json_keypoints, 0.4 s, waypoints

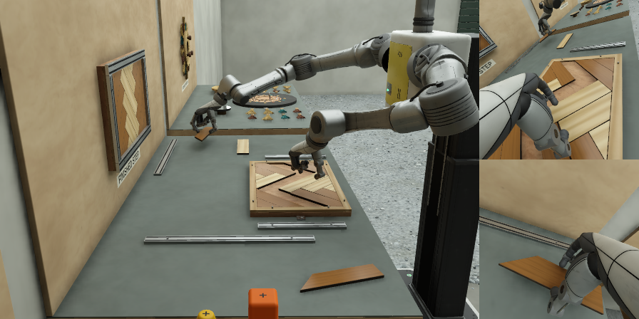R 823 -342 55, 6 20 -98, 97 -26 0, 26, tips 15 20 122, 17 77 124, 7 47 71, -11 45 63. L 451 226 69, -16 -15 -98, -66 75 0, 33, tips 14 -17 124, 16 -84 125, 7 -47 79, -11 -43 71. Base. Camera 662 1562 579, 0 -95 -32, -100 0 -2
{"right": {"points": [815.9, -366.1, 172.0, 800.4, -336.0, 54.6, 844.9, -347.7, 54.7], "thumb": [14.6, 20.0, 122.4], "index": [16.9, 77.1, 124.1], "middle": [7.1, 47.4, 71.2], "ring": [-10.8, 45.2, 63.0]}, "left": {"points": [470.3, 243.5, 185.8, 433.2, 246.0, 68.7, 468.1, 206.1, 68.8], "thumb": [14.0, -16.8, 123.9], "index": [16.3, -84.5, 125.4], "middle": [6.9, -47.3, 79.3], "ring": [-10.8, -43.2, 70.6]}, "base": [0.0, 0.0, 0.000]}

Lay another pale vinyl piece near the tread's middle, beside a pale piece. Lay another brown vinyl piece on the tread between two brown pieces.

{"right": {"points": [776.1, -280.3, 187.8, 765.4, -253.6, 70.3, 796.4, -257.6, 70.7], "thumb": [15.7, 32.5, 120.3], "index": [18.8, 65.6, 120.4], "middle": [7.1, 48.4, 69.2], "ring": [-10.8, 46.4, 60.6]}, "left": {"points": [468.9, 356.5, 186.4, 432.4, 364.2, 69.3, 462.5, 320.5, 69.0], "thumb": [14.1, -16.4, 124.3], "index": [16.3, -84.6, 125.5], "middle": [6.9, -47.4, 79.4], "ring": [-10.7, -43.2, 71.4]}}
